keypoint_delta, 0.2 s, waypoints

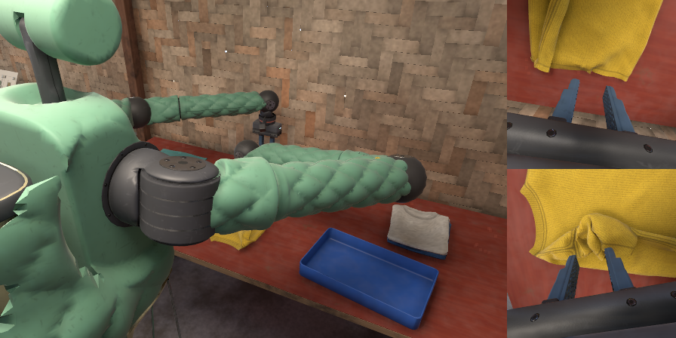R -23 767 1095, -2 100 -1, 17 2 99, 36. L 56 699 1409, 0 100 0, -89 0 46, 34. Base. Camera 1644, 0 49 87, 100 0 0

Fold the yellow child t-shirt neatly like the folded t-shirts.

R509518505490502507519500498 L499500500501500501501500501 B500500500
